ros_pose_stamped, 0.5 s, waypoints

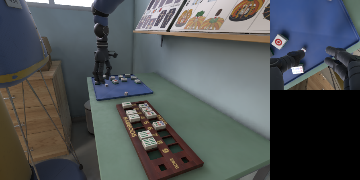R 440 134 872, 0 0 -100, -54 -84 0, 51, tips 0 -37 177, 15 36 178, -15 36 178. Camera 406 -655 1141, 25 88 -40, 96 -26 3
pose: {position: {x: 0.4402, y: 0.1343, z: 0.8721}, orientation: {x: 0.959, y: -0.283, z: 0.000, w: 0.002}}
gripper: {position: 0.0507}
thumb: {thumb_x: 0.0000, thumb_y: -0.0370, thumb_z: 0.1765}
index: {index_x: 0.0152, index_y: 0.0360, index_z: 0.1781}
middle: {middle_x: -0.0152, middle_y: 0.0364, middle_z: 0.1784}

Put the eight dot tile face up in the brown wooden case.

pose: {position: {x: 0.4058, y: 0.2197, z: 0.8558}, orientation: {x: 0.981, y: -0.194, z: 0.000, w: -0.002}}
gripper: {position: 0.0512}
thumb: {thumb_x: 0.0000, thumb_y: -0.0376, thumb_z: 0.1765}
index: {index_x: 0.0152, index_y: 0.0361, index_z: 0.1781}
middle: {middle_x: -0.0152, middle_y: 0.0365, middle_z: 0.1783}
